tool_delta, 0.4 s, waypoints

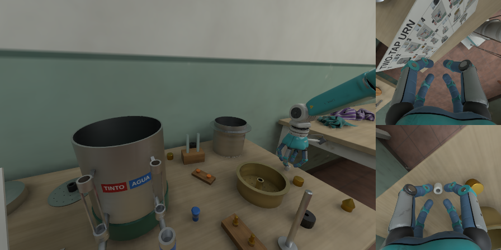R 427 355 500, -1 100 -1, -84 -1 -54, 34, tips 0 -24 123, 24 0 124, 0 24 124, -25 0 123. L -446 67 -34, 1 100 0, 91 -1 42, 30, tips 0 22 123, 22 0 123, 0 -22 123, -22 0 123. Base. Camera 399, 0 35 93, 100 0 0

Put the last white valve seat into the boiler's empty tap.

R500499519500500500483t500508500i490500500m500490500r508500500 L500500500500500500501t500500500i500500500r500500500 B500500500
